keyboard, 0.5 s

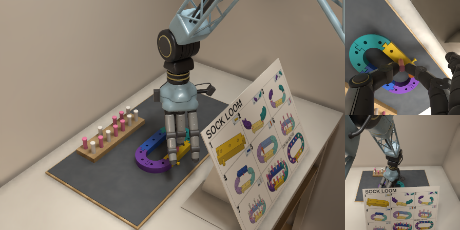R 31 742 909, 2 99 -12, 16 -12 -98, 9, tips 0 -18 175, 30 94 177, 0 14 177, -30 102 174. Base. Camera 823, 1 59 81, 100 -2 0

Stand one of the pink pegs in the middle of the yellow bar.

> d1 f9 x2 thumb 0 -11 4 middle 0 17 7 ring 0 -6 5
